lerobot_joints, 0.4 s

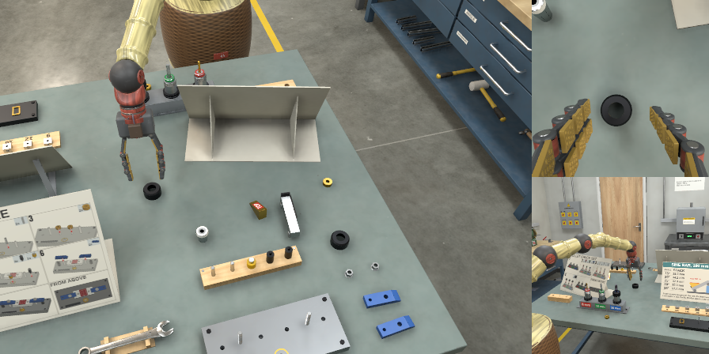R joints 30 60 13 36 9 53 -23, 845 -423 88, 33 -4 -94, -18 -98 -2, 72. Torso joints 261. Base. Camera 1791 -471 1146, -59 26 -76, 36 93 4
{"j1.pos": 29.7, "j2.pos": 60.0, "j3.pos": 12.7, "j4.pos": 36.2, "j5.pos": 8.9, "j6.pos": 53.1, "j7.pos": -23.2, "grip.pos": 55, "t1.pos": 261.1, "forward.pos": 0.0, "left.pos": 0.0, "turn_left.pos": 0.0}

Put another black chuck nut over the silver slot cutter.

{"j1.pos": 29.6, "j2.pos": 60.5, "j3.pos": 13.5, "j4.pos": 36.1, "j5.pos": 10.0, "j6.pos": 51.1, "j7.pos": -27.6, "grip.pos": 55, "t1.pos": 261.2, "forward.pos": 0.0, "left.pos": 0.0, "turn_left.pos": 0.0}
